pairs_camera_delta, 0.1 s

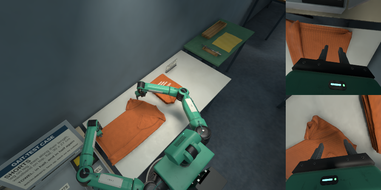R -19 20 1553, -1 48 88, 89 -39 22, 70. L -382 347 1355, 2 58 82, -62 -64 46, 36. Base. Camera 2240, -4 -56 -82

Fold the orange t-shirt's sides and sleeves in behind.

R: position x=-5 y=+1 z=+3 rotation rx=+0.0 ry=-2.5 rz=-5.6 | L: position x=-3 y=+0 z=+4 rotation rx=-0.3 ry=-0.8 rz=+0.6 | base forward=+0 left=+0 turn_left=+0.0
